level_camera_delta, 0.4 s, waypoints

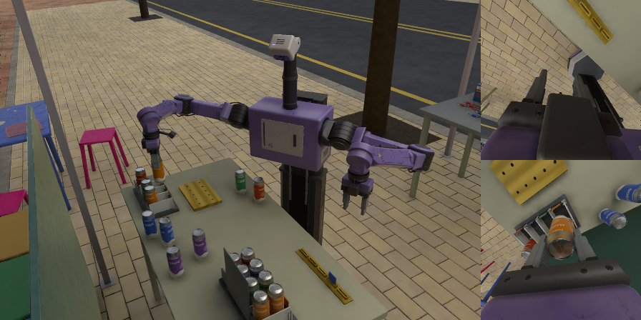R -408 805 1437, 0 100 0, 12 0 -99, 49. L 353 830 1085, 0 100 0, -82 0 57, 53. Base. Camera 1057, -3 49 87, 100 6 0

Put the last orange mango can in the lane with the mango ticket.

R499581500499499499492 L500500500500500500500 B500500500
